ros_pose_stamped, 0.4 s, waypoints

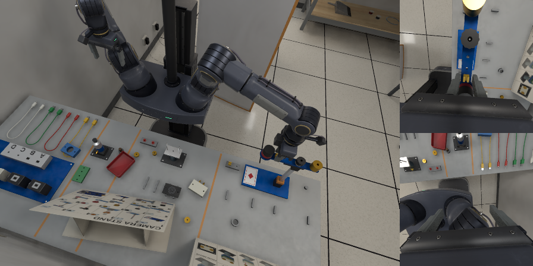R 156 -200 353, 0 0 -100, 0 -100 0, 110. L 313 568 266, 0 1 -100, 100 1 0, 28. Base. Camera 776 345 1002, -52 -10 -85, -30 95 7
right_pose: {position: {x: 0.1557, y: -0.2003, z: 0.3535}, orientation: {x: -1.000, y: 0.000, z: -0.001, w: 0.001}}
right_gripper: {position: 0.1100}
left_pose: {position: {x: 0.3130, y: 0.5675, z: 0.2663}, orientation: {x: -0.705, y: -0.709, z: -0.003, w: 0.004}}
left_gripper: {position: 0.0276}
base: {forward: 0.0000, left: 0.0000, turn_left: 0.000}

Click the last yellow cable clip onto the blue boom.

right_pose: {position: {x: 0.1557, y: -0.2000, z: 0.3535}, orientation: {x: -1.000, y: 0.000, z: 0.000, w: 0.000}}
left_pose: {position: {x: 0.3130, y: 0.5511, z: 0.3235}, orientation: {x: -0.705, y: -0.709, z: -0.003, w: 0.004}}
base: {forward: 0.0000, left: 0.0002, turn_left: 0.001}
